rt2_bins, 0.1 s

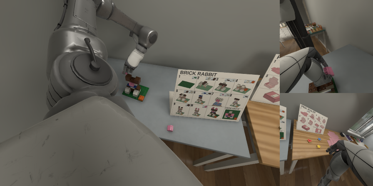R 589 -381 355, 0 0 -100, 100 -2 0, 104, tips 9 -10 133, 25 112 135, 7 113 135, -11 113 131. L 348 567 206, -23 34 -91, 83 56 0, 15, tips 15 -29 134, 16 -70 135, 7 -49 68, -11 -46 60. Base. Head 55 55. Camera 97 60 767, 33 47 -82, 82 -57 0

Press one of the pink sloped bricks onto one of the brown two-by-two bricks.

0 128 128 128 128 128 128 0 128 128 128 128 128 128 128 128 128 128 128 128 130 127 123 128 128 127 255 128 128 128 128 128 128 128 128 128 128 128 128 128 128 128 128 128
